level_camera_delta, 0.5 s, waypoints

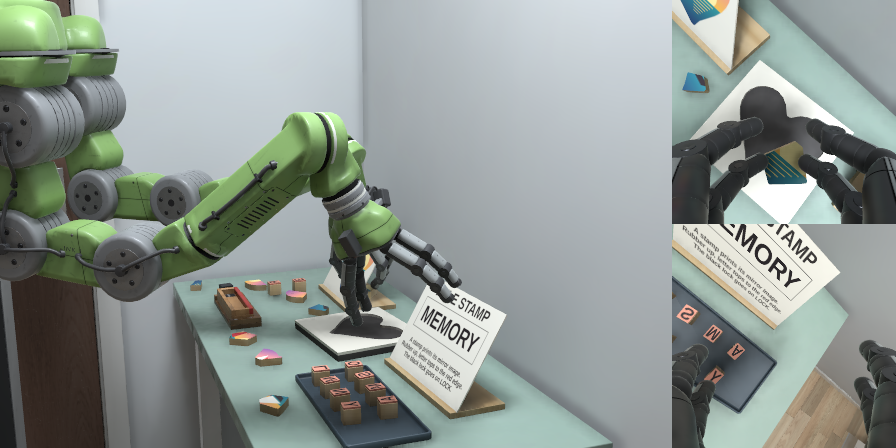R 86 347 1135, 47 88 10, 79 -37 -49, 126, tips 18 -74 147, 18 74 147, -18 74 147, -18 -74 147. L 49 412 1504, 20 90 38, 88 0 -47, 36, tips 18 26 146, 18 -26 146, -18 -22 148, -18 22 148. Base. Camera 1337, 0 21 98, 100 2 0

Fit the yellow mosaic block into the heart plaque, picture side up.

R500500500500500500500 L499559500500498500500t500500500i500500500m500516494r500483494 B500500500
